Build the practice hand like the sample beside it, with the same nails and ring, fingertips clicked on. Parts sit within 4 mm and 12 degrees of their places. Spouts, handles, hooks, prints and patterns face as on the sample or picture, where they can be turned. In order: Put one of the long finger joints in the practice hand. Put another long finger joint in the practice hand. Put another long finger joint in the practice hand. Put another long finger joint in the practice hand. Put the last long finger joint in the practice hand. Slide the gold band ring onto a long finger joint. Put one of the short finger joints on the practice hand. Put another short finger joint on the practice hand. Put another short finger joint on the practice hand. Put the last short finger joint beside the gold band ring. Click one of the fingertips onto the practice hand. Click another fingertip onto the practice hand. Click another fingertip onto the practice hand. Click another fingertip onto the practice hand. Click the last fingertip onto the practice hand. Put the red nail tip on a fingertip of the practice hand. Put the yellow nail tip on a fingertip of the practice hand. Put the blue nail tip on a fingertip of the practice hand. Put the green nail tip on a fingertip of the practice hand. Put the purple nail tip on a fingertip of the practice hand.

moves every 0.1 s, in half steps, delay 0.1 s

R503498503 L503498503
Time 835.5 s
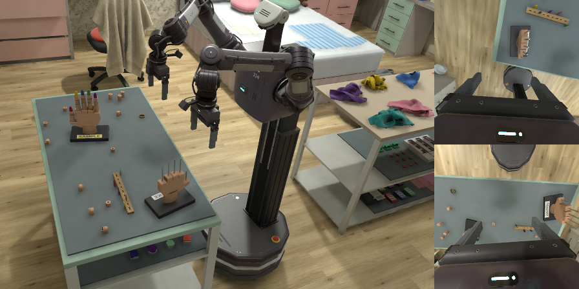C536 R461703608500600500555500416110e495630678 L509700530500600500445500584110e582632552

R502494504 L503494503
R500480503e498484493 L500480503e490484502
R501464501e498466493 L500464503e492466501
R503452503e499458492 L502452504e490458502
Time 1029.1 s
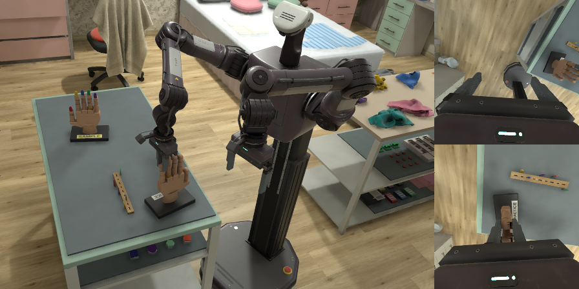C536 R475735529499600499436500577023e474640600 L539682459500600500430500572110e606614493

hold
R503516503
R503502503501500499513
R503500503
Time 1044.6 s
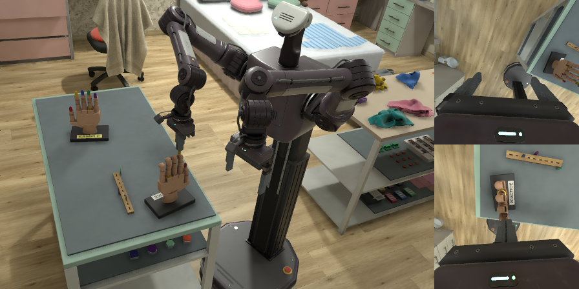C536 R489724543500600500438500579001e476630613 L539682458500600500430500572110e607614493

R501522501
R500532503
R500524503
hold
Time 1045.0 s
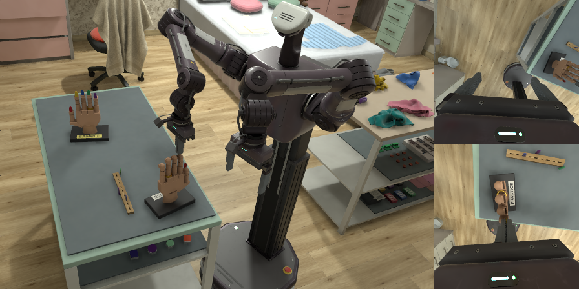C536 R489727543500600499438501579001e475632612 L539682459500600500430500572110e606614493

hold
R501510501
R501502501501498501513
R501500501
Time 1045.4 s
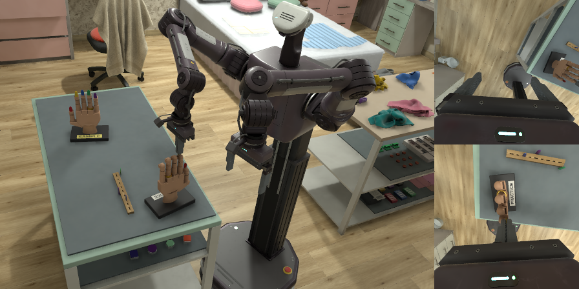C536 R489727543500600500438500578001e475632612 L539682459500600500430500572110e606614493

R501500501500500500500
hold
hold
R502498504
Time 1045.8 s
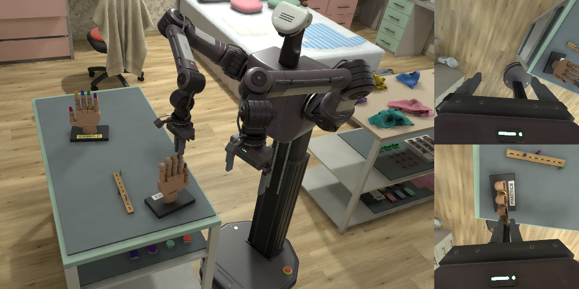C536 R489727543500600500438500578014e475632612 L539682458500600500430500572110e607614493

R500494503
R494476500500508500500
R486458498500518500500
R463468494499542501500
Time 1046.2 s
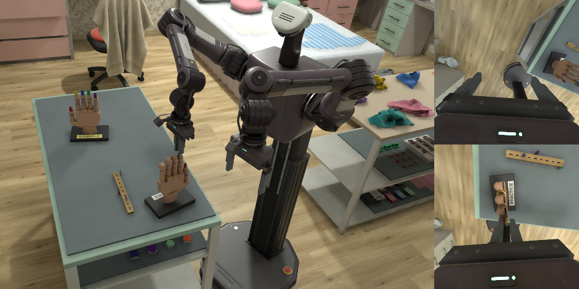C536 R488723542500600500441500581014e476630613 L539682458500600500430500572110e607614493

R441490488500566500500
R425512485500580500500
R420528482500584500500
R421552484500584500500e485538468
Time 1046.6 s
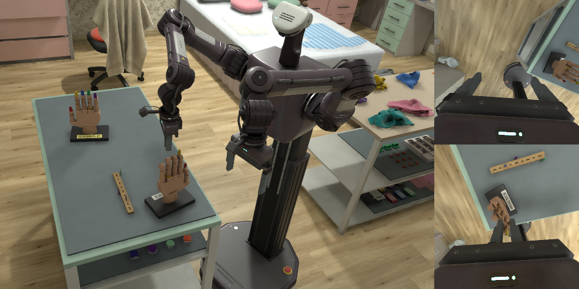C536 R474723539500600500489500599014e473635611 L539682458500600500430500572110e607614493

R427574486500580500500
R434590487500572503500
R440600487500566503500
R443604486499564501500
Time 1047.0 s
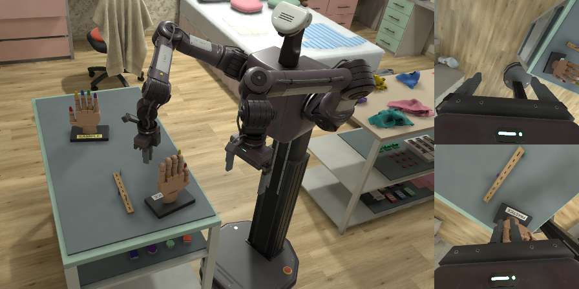C536 R458740536500600501546499589014e469648604 L539682459500600500430500572110e607614493

R444604488499562501500
R447598488499558501500
R453588490499554501500e506566457
R466568494499540501500e510554461
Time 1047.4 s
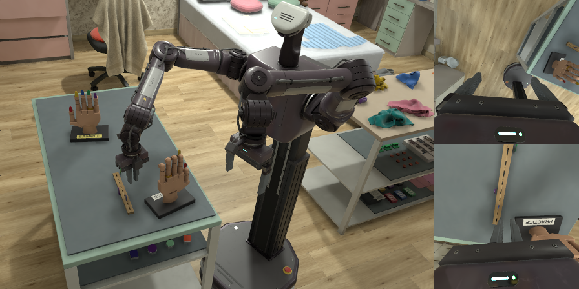C536 R445763533501600501582499558014e469663596 L539682458500600500430500572110e607614493

R480546496499522501500e507540471
R494522498499510501500e503522481
hold
hold
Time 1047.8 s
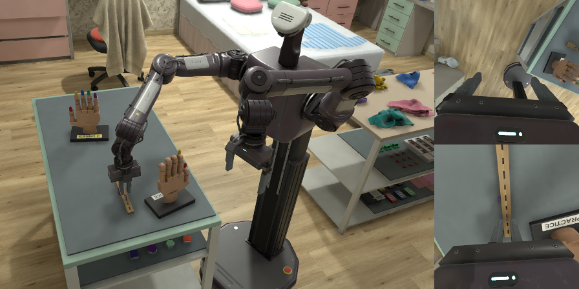C536 R441772532500600500590500544014e470668593 L539682458500600500430500572110e607614493

hold
hold
hold
R501514501500504500500
R503528503500508500500
